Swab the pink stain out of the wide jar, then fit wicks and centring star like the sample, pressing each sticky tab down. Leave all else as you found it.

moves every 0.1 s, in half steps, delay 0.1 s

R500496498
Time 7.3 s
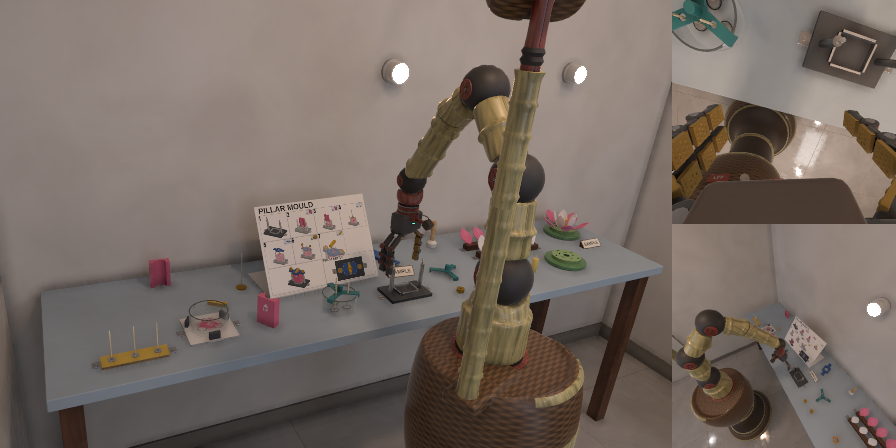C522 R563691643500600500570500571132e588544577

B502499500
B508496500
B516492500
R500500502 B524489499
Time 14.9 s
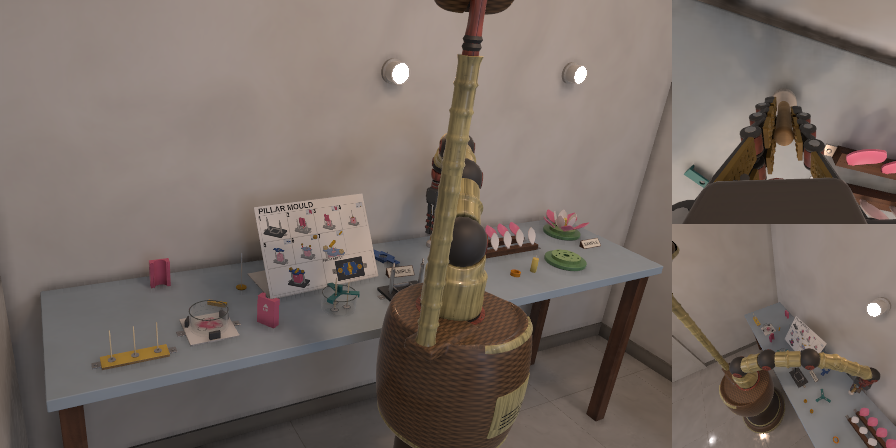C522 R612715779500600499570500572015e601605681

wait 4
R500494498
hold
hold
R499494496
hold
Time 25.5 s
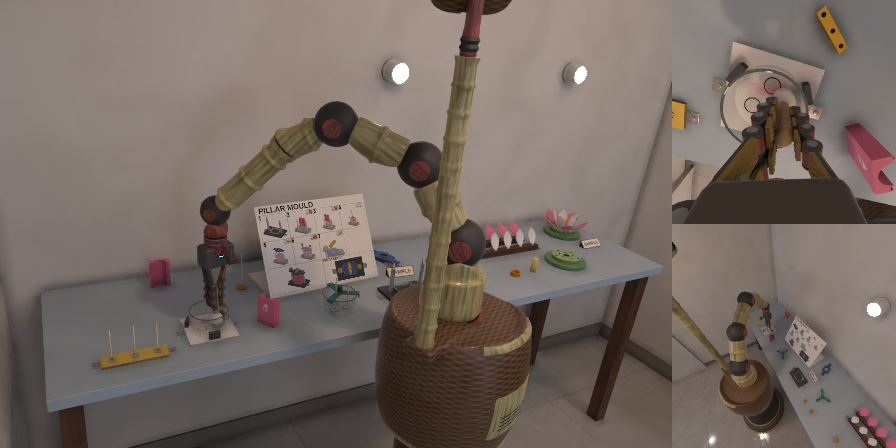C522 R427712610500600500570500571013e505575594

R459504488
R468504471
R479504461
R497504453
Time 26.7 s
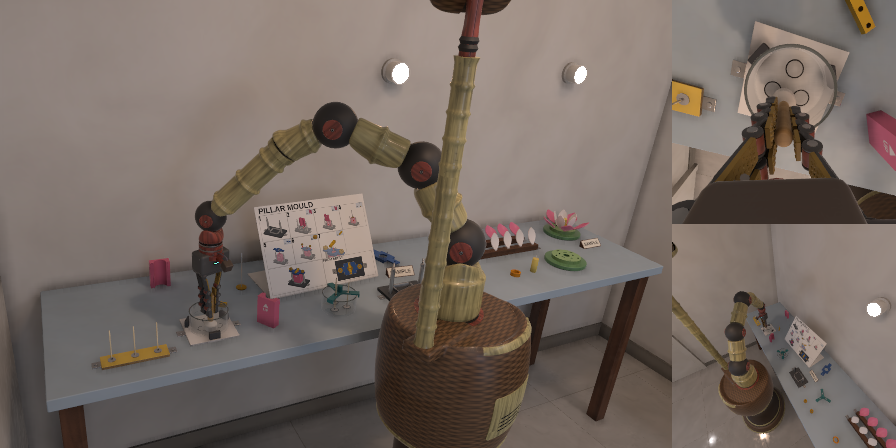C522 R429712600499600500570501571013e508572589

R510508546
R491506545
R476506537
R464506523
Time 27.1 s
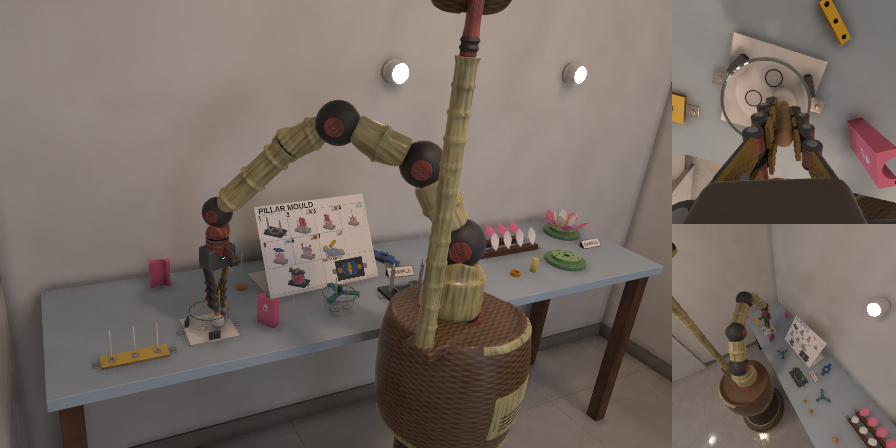C522 R429712608500600500570500571013e506574593

R460506508
R459504492
R465504477
R479504465
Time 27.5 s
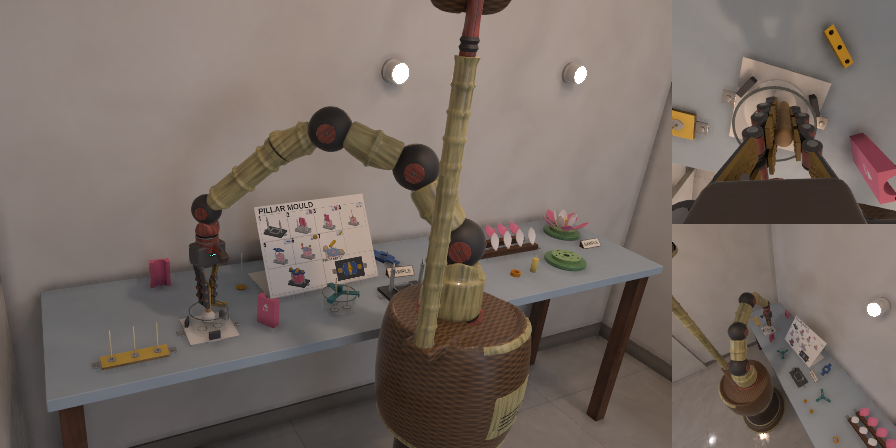C522 R420712609501600500570499571013e502578593

R496504457
R516504458
R531504466
R541504484
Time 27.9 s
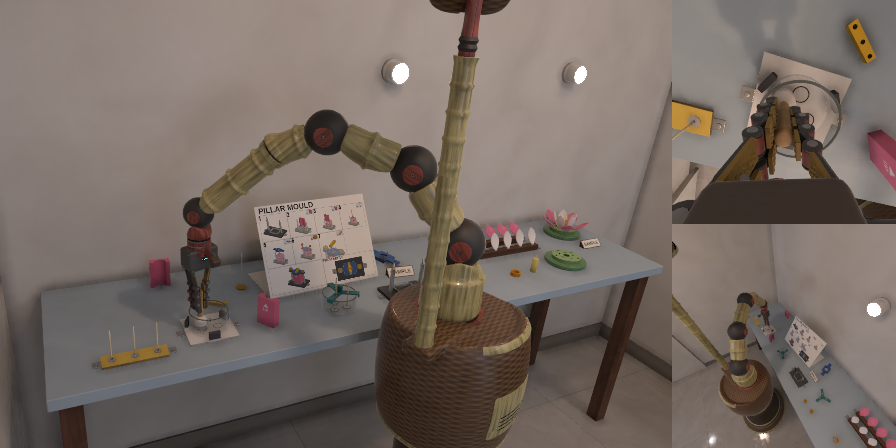C522 R420712601500600501570500571013e503577589

R540504500
R533506513
R521506521
R507506521
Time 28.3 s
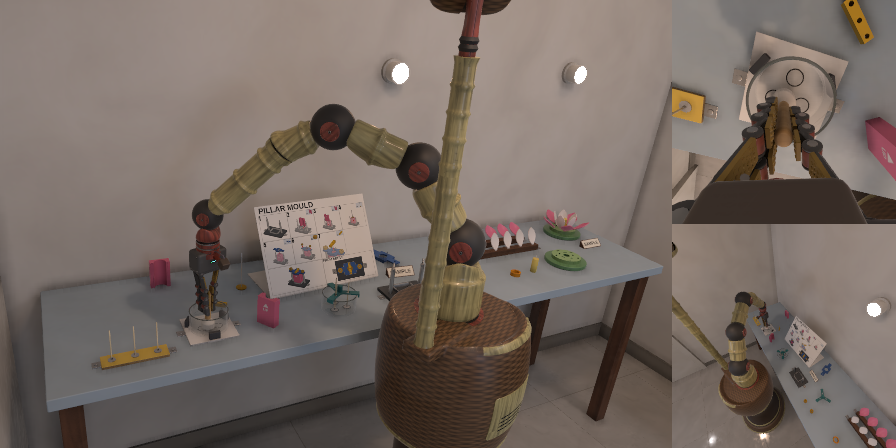C522 R425712601499600500570501571013e505574590

R499506518
hold
hold
hold
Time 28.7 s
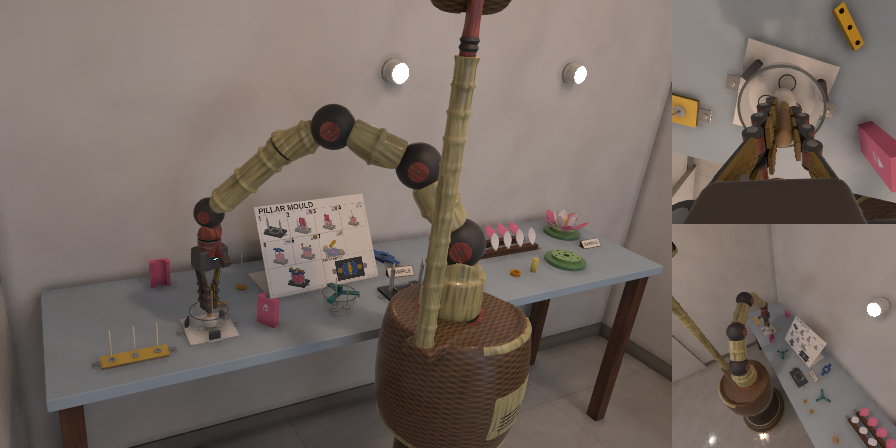C522 R425712604500600500570500571013e505575591

R502490500
R504478503
R505448505
R515420508
R528398516
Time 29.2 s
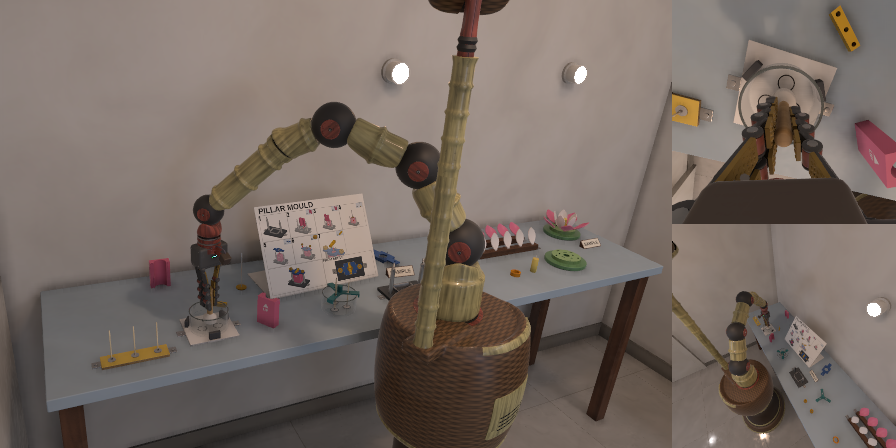C522 R425707605500600500570500571013e509569591

R546396529
R563410541
R575426551
R587446559
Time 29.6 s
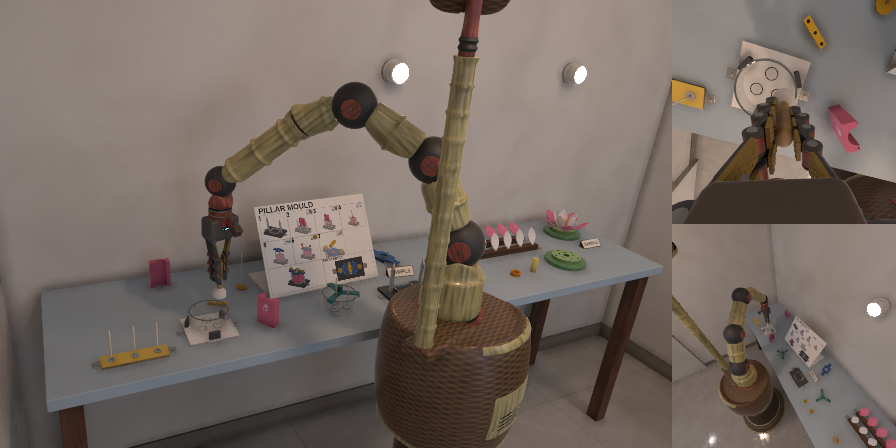C522 R435688611499600500570501571013e523557592

R592458562
R598474565
R600482565
R601492567
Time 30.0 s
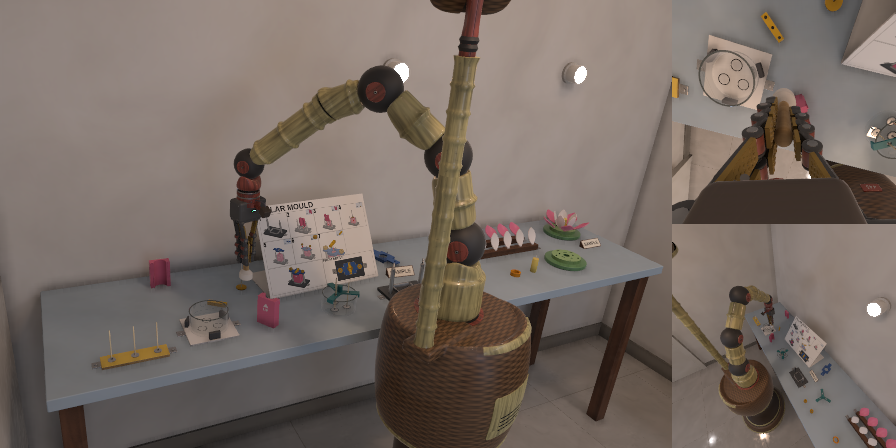C522 R453680623499600500570501571013e537549596

R600498567
R600502567
R600504567
R601506567
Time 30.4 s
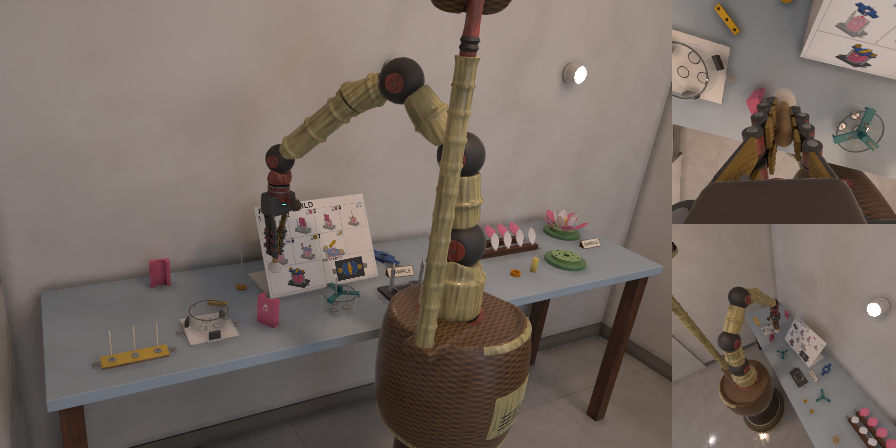C522 R473680637499600499570501571013e548545599

R601506567
R600504567
R601506567
R601506567
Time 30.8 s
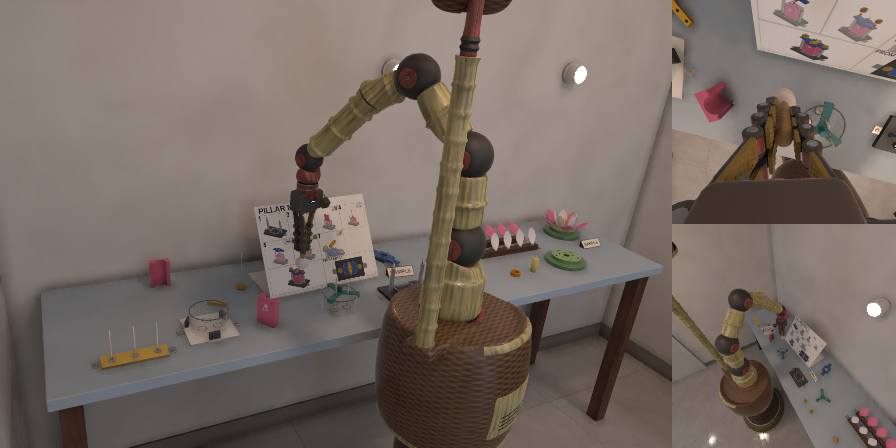C522 R492682650499600499570501571013e557543603

R601506567
R600504567
R600506567
R599506569
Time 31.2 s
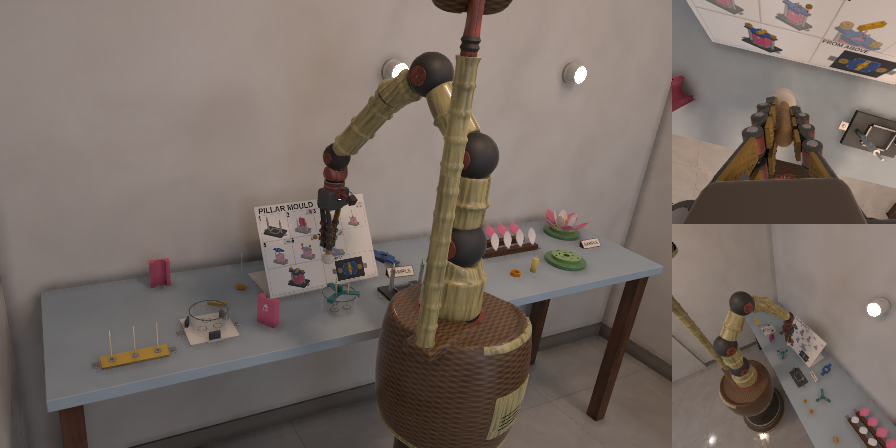C522 R512683663499600499570501571013e564542607

R601506569
R601506567
R601506567
R600506567
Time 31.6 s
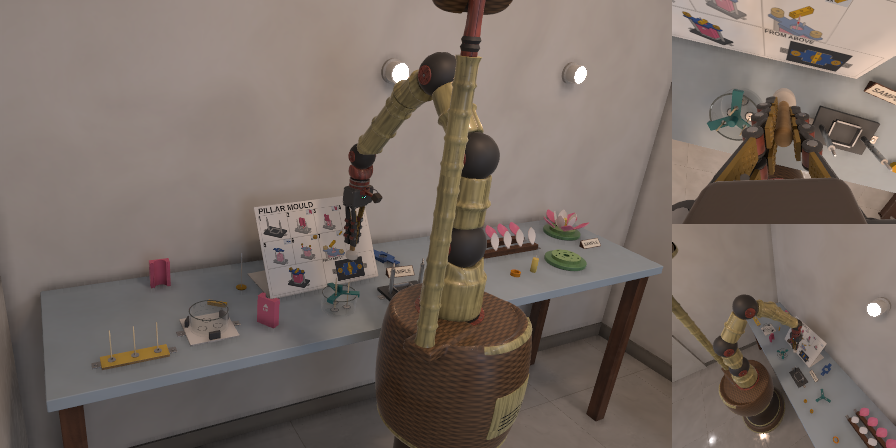C522 R532685677499600499570501571013e570543612

R600506567
R600506567
R599506569
R597506570
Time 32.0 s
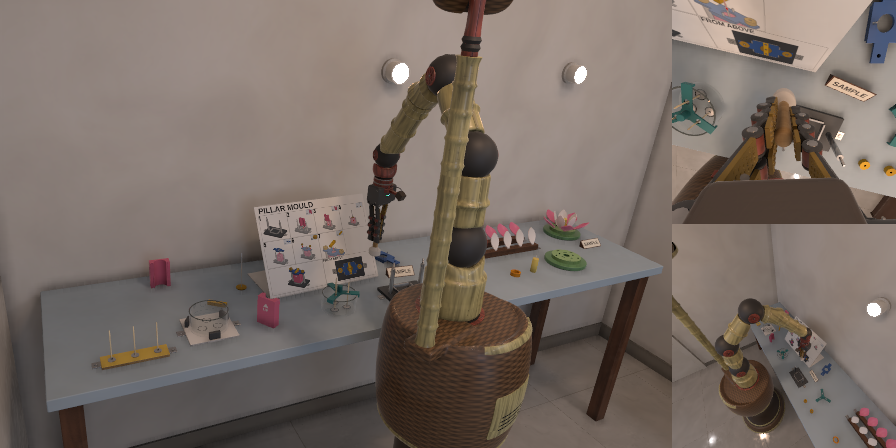C522 R552686690499600499570501571013e576545620

R592506576
R588506579
R585506583
R578504588
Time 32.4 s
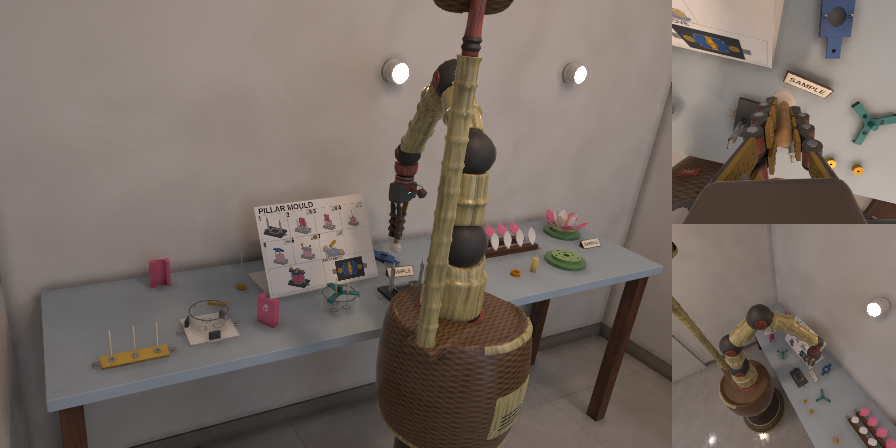C522 R570688706499600499570501571013e582549631

R574504591
R567504596503500496500
R562504600
R558506601
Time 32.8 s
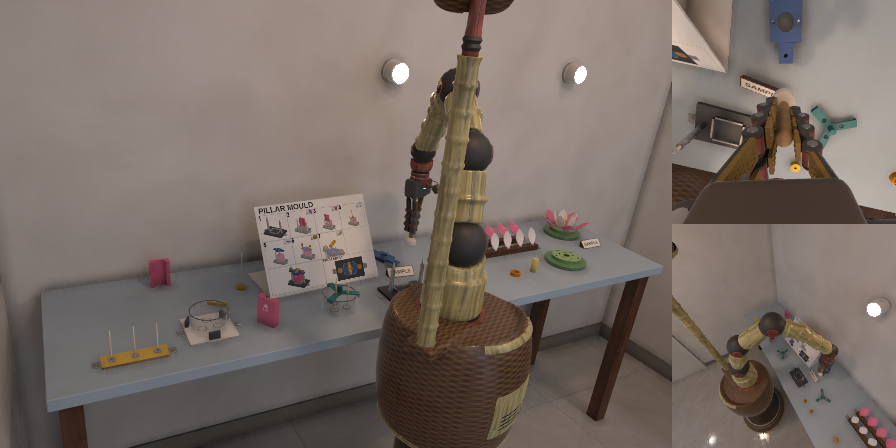C522 R584690725500600499570501571013e588557644

R556504603
R554504603
R554504603
R554510601
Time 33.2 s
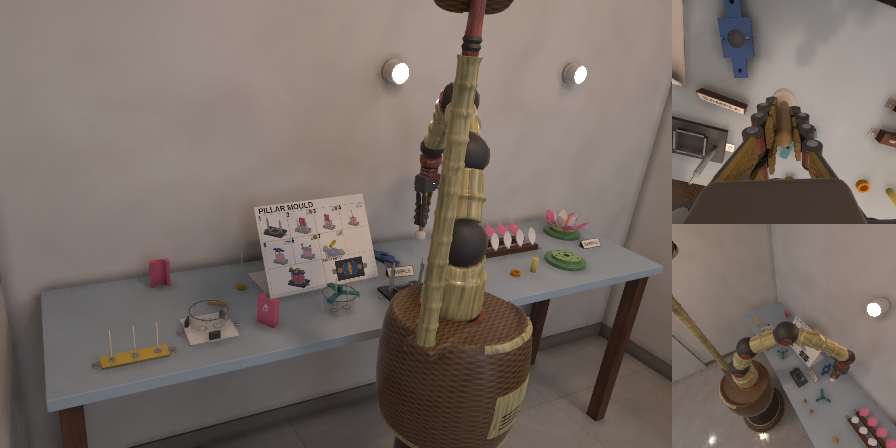C522 R595691746500600499570501571013e593568658

R552514600
R551524598
R549536594
R543558581
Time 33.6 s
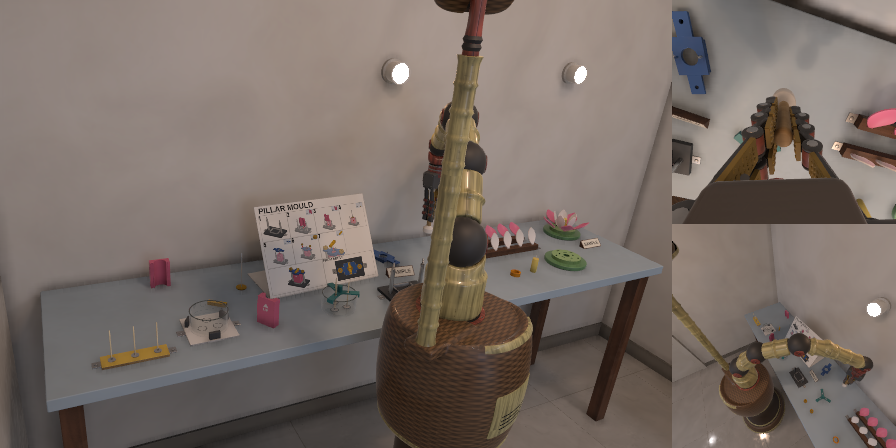C522 R606695767500600499570501571013e598586672

R535572566
R521576539
R510564518
R501542504
